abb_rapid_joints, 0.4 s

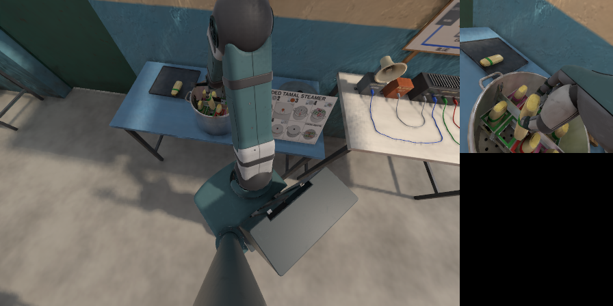R joints 18 22 125 -9 22, 566 -134 277, 18 18 -97, 82 -57 5, 24, tips 14 20 124, 15 73 126, 6 45 65. Torso joints 721. Base. Head -36 66. Camera -12 138 890, 33 -24 -91, -59 -81 0
MoveAbsJ [17.7,21.8,125.1,-8.9,21.7], vmax, fine, tool0;
g_MoveTo 23.7;
Set_thumb [14.3,20.1,124.2];
Set_index [14.8,73.1,125.6];
Set_middle [6.4,44.6,65.2];
Set_torso [721.1];
Set_base [0.0,0.0,0.0];
Set_head [-36.1,65.9];

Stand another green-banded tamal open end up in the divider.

MoveAbsJ [18.4,24.5,129.2,-20.2,35.9], vmax, fine, tool0;
g_MoveTo 8.8;
Set_thumb [16.3,27.1,123.2];
Set_index [16.2,66.5,124.6];
Set_middle [6.5,44.7,65.2];
Set_head [-36.0,65.9];
